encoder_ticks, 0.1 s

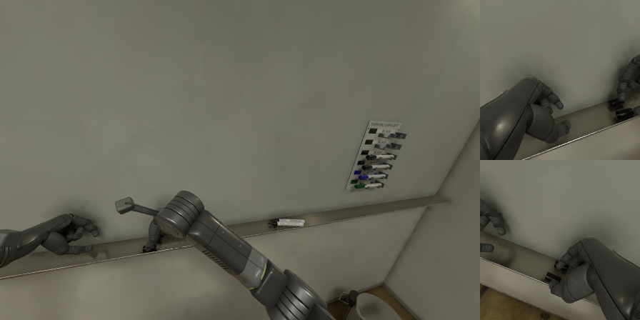R joints 77 3 -47 89 30 -86 65, 623 90 841, 4 42 -91, 100 -1 4, 12, tips 15 28 124, 16 67 125, 6 43 74, -10 40 66, -21 39 60. L joints 57 48 -23 103 62 -59 35, 638 233 856, 25 -52 -81, -95 1 -30, 12, tips 15 -27 124, 15 -66 125, 7 -44 74, -10 -40 66, -21 -39 59. Torso joints 123. Base. Head -17 6. Camera 225 -25 1232, 89 -29 -35, -28 -96 8
2928,2082,1513,3062,2386,1069,2784,12,15,28,124,16,67,125,6,43,74,-10,40,66,-21,39,60,2702,2593,1790,3224,2754,1380,2447,12,15,-27,124,15,-66,125,7,-44,74,-10,-40,66,-21,-39,59,123,0,0,2048,1853,2114

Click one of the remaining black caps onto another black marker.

2924,2073,1515,3044,2396,1064,2783,10,15,31,124,16,64,125,6,43,73,-10,40,65,-21,39,59,2702,2593,1790,3224,2753,1380,2448,13,15,-27,124,15,-66,125,6,-44,74,-10,-41,66,-21,-39,59,123,0,0,2048,1853,2114
